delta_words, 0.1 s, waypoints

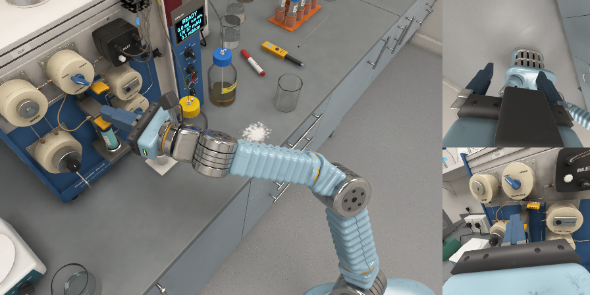R -217 488 408, -92 -4 38, 38 0 93, 0. L 42 680 -249, 0 100 0, -7 0 100, 94. Camera 1635, 0 83 56, 100 0 0

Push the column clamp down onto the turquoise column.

R down 28 tipnear 1 L down 1
